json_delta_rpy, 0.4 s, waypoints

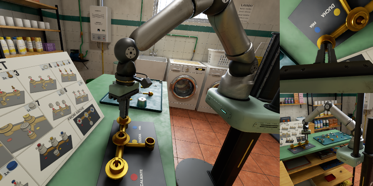R 608 229 943, 0 0 -100, 57 82 0, 7. Base. Camera 578 654 1210, -5 -92 -39, -100 2 8

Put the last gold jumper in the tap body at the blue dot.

{"arm": {"position": {"x": 0.1, "y": 0.1, "z": -0.9}, "rotation": {"roll": 0.0, "pitch": -0.1, "yaw": 0.0}, "grip": 0.20}, "base": {"forward": -0.2, "left": 0.0, "turn_left": 0.0}}
